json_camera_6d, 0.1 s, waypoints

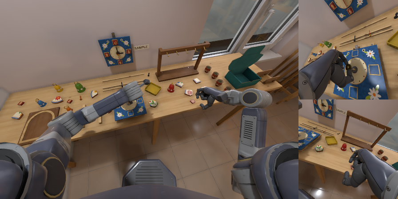R 266 14 596, -34 54 77, -18 -84 52, 19, tips 17 23 107, 17 71 107, 6 43 74, -9 40 66, -21 39 59. L -134 7 680, 0 57 82, 69 60 -41, 7, tips 18 -31 106, 18 -62 108, 6 -44 65, -10 -42 57, -22 -42 52. Base. Head 0 55. Camera 1488, 0 -57 -82
{"right": {"position": [0.266, 0.014, 0.596], "rotation": [-0.923, -0.043, -0.383, -0.176, -0.838, 0.517], "gripper": 0.019, "thumb": [0.017, 0.023, 0.107], "index": [0.017, 0.071, 0.107], "middle": [0.006, 0.043, 0.074], "ring": [-0.009, 0.040, 0.066], "little": [-0.021, 0.039, 0.059]}, "left": {"position": [-0.134, 0.007, 0.680], "rotation": [0.727, -0.562, 0.396, 0.687, 0.598, -0.413], "gripper": 0.007, "thumb": [0.018, -0.031, 0.106], "index": [0.018, -0.062, 0.108], "middle": [0.006, -0.044, 0.065], "ring": [-0.010, -0.042, 0.057], "little": [-0.022, -0.042, 0.052]}, "base": [0.000, 0.000, 0.000], "head": [-0.002, 0.959]}

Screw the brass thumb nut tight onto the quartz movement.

{"right": {"position": [0.266, 0.015, 0.596], "rotation": [-0.922, -0.043, -0.384, -0.176, -0.838, 0.516], "gripper": 0.019, "thumb": [0.017, 0.023, 0.107], "index": [0.017, 0.071, 0.108], "middle": [0.006, 0.043, 0.074], "ring": [-0.009, 0.040, 0.066], "little": [-0.021, 0.039, 0.059]}, "left": {"position": [-0.136, 0.015, 0.689], "rotation": [0.726, -0.563, 0.395, 0.688, 0.597, -0.412], "gripper": 0.000, "thumb": [0.017, -0.033, 0.105], "index": [0.018, -0.058, 0.106], "middle": [0.006, -0.044, 0.065], "ring": [-0.010, -0.042, 0.058], "little": [-0.022, -0.042, 0.052]}, "base": [0.000, 0.000, 0.000], "head": [-0.013, 0.954]}
